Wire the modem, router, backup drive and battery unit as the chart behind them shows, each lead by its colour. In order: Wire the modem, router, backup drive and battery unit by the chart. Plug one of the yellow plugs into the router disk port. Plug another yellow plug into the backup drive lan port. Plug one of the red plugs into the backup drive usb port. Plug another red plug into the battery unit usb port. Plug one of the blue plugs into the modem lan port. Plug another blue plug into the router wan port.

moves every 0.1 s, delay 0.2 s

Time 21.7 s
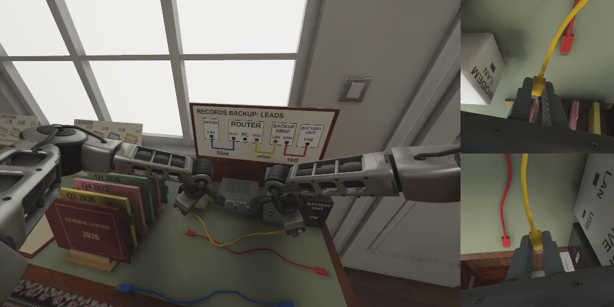C530 R546610323536593501497500600015e572522281 L459611346464591520450500413015e413534320

R503497503500481500500 L527501496500517499500e516497506
R503497503500481500500 L527501497500518500500
R503497502500482500500 L527500497500518500500
R503497502500482500500 L527500496500517500500
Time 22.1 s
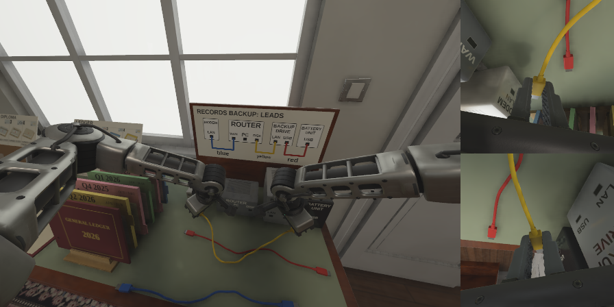C530 R547609325534593511470500595015e576520279 L470611344471591529429500429015e420534322

R503497502500482500500 L527499496500517499500
R503497502500482500500 L528500496500517499500
R502497502500482500500 L527500496501517500500
R502497502500482500500 L528500496501517500500
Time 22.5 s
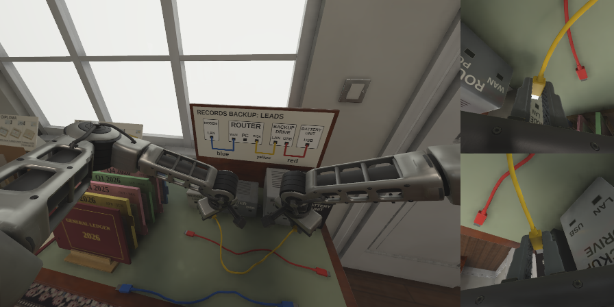C530 R549608325530593520445500583015e580518276 L482612342480591535413500450015e427534324

R502497502500482499500 L528500496500518500500
R502497502500482500500 L527500496500518500500
R502497502500481500500e509494492 L527500496500517500500
R503497502500481500500 L528500495500517500500
